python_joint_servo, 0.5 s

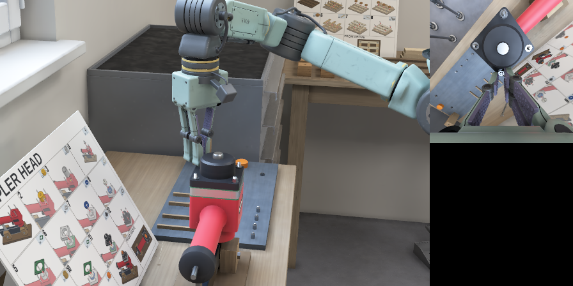R joints 36 107 -77 91 -73 102 -64, 734 106 200, 0 0 -100, 85 53 0, 10. Torso joints 601. Base. Camera 842 1219 628, -11 -93 -34, -99 11 3
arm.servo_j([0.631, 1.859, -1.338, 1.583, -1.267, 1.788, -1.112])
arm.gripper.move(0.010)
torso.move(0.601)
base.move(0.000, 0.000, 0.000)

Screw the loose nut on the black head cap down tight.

arm.servo_j([0.661, 1.937, -1.402, 1.613, -1.193, 1.711, -0.275])
arm.gripper.move(0.024)
